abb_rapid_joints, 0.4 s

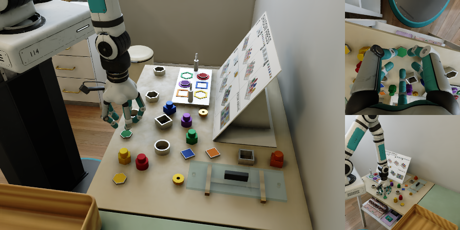R joints -9 31 142 2 7 -64, 356 46 844, -1 0 -100, 33 94 0, 47, tips 0 -32 147, 30 -10 147, 19 26 147, -19 26 147, -30 -10 147. Torso joints 745. Base. Camera 834 -488 1418, -39 68 -62, 87 49 -1
MoveAbsJ [-8.5,31.2,142.5,1.9,6.6,-64.1], vmax, fine, tool0;
g_MoveTo 47.4;
Set_thumb [0.0,-31.6,147.1];
Set_index [29.7,-9.6,146.9];
Set_middle [18.5,25.7,146.9];
Set_ring [-18.7,25.8,146.6];
Set_little [-30.1,-9.8,147.0];
Set_torso [744.6];
Set_base [0.0,0.0,0.0];

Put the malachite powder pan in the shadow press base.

MoveAbsJ [-8.4,37.1,140.7,-3.7,2.2,-58.6], vmax, fine, tool0;
g_MoveTo 47.6;
Set_thumb [0.0,-31.8,146.5];
Set_index [30.3,-9.1,146.9];
Set_middle [18.9,26.3,146.6];
Set_ring [-19.1,26.6,146.7];
Set_little [-30.0,-9.7,147.0];
Set_base [-0.2,0.1,0.0];
